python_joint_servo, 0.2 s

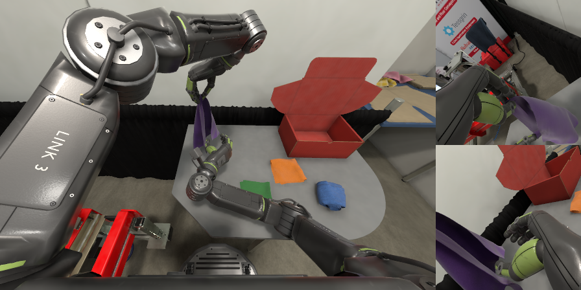R joints 33 3 -70 102 129 102 -29, 508 8 942, 94 26 -24, 29 -95 8, 43, tips 15 18 124, 21 76 126, 4 76 125, -13 77 122, -28 79 109. L joints 119 -12 -122 45 101 -115 125, 551 56 1104, 1 14 -99, -10 -99 -14, 0, tips 16 -44 122, 22 -55 125, 4 -57 124, -13 -52 122, -28 -54 109. Torso joints 393. Base. Head 0 48. Camera 102 0 1360, 67 0 -74, 0 -100 0
right.servo_j([0.585, 0.060, -1.217, 1.785, 2.253, 1.776, -0.509])
right.gripper.move(0.043)
right.move_thumb(0.015, 0.018, 0.124)
right.move_index(0.021, 0.076, 0.126)
right.move_middle(0.004, 0.076, 0.125)
right.move_ring(-0.013, 0.077, 0.122)
right.move_little(-0.028, 0.079, 0.109)
left.servo_j([2.070, -0.216, -2.135, 0.791, 1.762, -2.013, 2.181])
left.gripper.move(0.000)
left.move_thumb(0.016, -0.044, 0.122)
left.move_index(0.022, -0.055, 0.125)
left.move_middle(0.004, -0.057, 0.124)
left.move_ring(-0.013, -0.052, 0.122)
left.move_little(-0.028, -0.054, 0.109)
torso.move(0.393)
base.move(0.000, 0.000, 0.000)
head.move(-0.001, 0.837)

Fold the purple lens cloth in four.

right.servo_j([0.586, 0.046, -1.214, 1.766, 2.246, 1.785, -0.505])
right.gripper.move(0.045)
right.move_thumb(0.015, 0.017, 0.124)
right.move_index(0.021, 0.076, 0.125)
right.move_middle(0.004, 0.077, 0.125)
right.move_ring(-0.013, 0.078, 0.122)
left.move_thumb(0.016, -0.052, 0.119)
left.move_index(0.021, -0.048, 0.122)
left.move_middle(0.004, -0.055, 0.123)
left.move_ring(-0.013, -0.053, 0.122)
